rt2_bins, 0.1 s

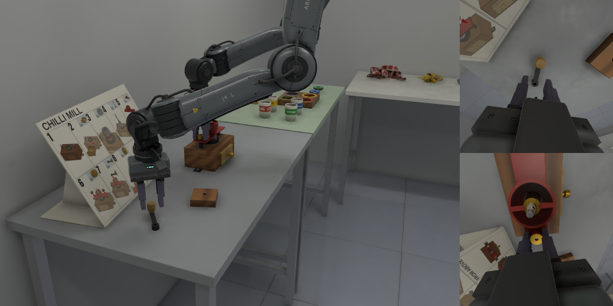R 414 80 114, 0 0 -100, -99 -13 0, 24. L 363 437 62, 0 0 -100, -74 -68 0, 34. Base. Camera -202 1199 581, 38 -84 -38, -91 -42 0

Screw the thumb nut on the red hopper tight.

0 128 128 128 128 128 128 148 128 128 128 128 128 128 164 128 128 128
